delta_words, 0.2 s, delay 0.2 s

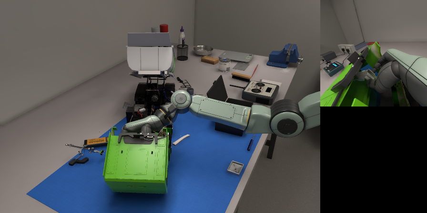R -116 603 724, -25 67 -70, -96 -11 25, 15, tips 21 32 148, 21 78 150, 8 54 76, -14 52 67. Camera 720, -1 49 87, 100 2 0

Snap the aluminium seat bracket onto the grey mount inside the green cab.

R up 4 away 6 tipaway 3 ccw 1 close 15t503529490i505473491m500499501r500500500
